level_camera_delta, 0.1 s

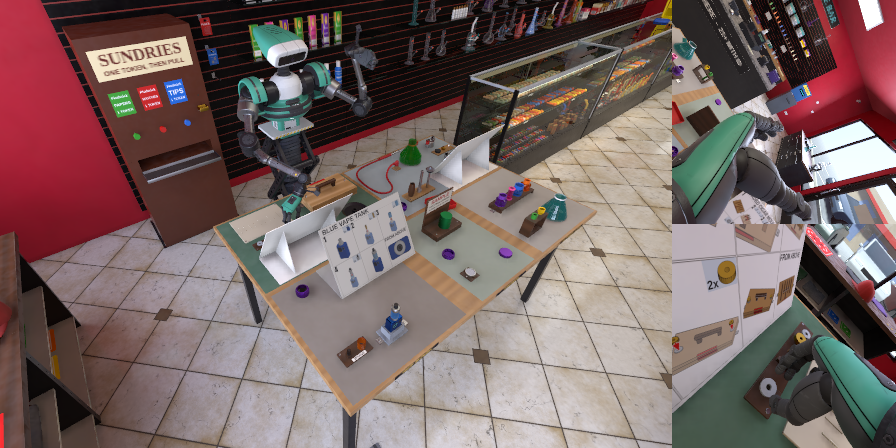R -228 1093 1305, -3 100 -2, -66 -3 -75, 28, tips 15 25 124, 24 68 126, 6 68 126, -10 40 66, -21 39 60. L 112 449 1716, -32 -14 -94, -92 -18 34, 96, tips 15 12 123, 21 -106 124, 4 -106 125, -13 -107 122, -28 -104 102. Base. Camera 1136, -1 65 76, 100 2 0

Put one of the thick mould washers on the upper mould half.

R500504500500500500501t500500500m500500500r500500500l500500500 L500500500
